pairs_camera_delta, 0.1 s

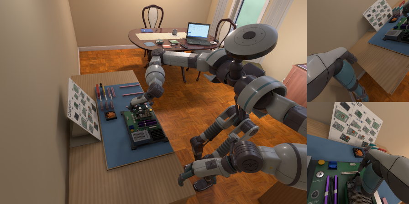R -120 82 1257, -8 77 63, -97 -21 13, 8, tips 23 38 133, 26 78 135, 9 54 89. L 192 340 743, -8 78 62, 100 7 4, 119, tips 22 14 152, 30 -130 154, 6 -130 154. Base. Camera 949, 9 -77 -63

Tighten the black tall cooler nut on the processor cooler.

R: position x=-1 y=+0 z=+0 rotation rx=+1.2 ry=-14.9 rz=-11.7 grip=+1 thumb thumb_x=+1 thumb_y=-1 thumb_z=+0 index index_x=+0 index_y=+1 index_z=+0 middle middle_x=+0 middle_y=+0 middle_z=+3 | L: position x=+0 y=+0 z=+1 rotation rx=+0.0 ry=+0.0 rz=-0.1 | base forward=+0 left=+0 turn_left=+0.0
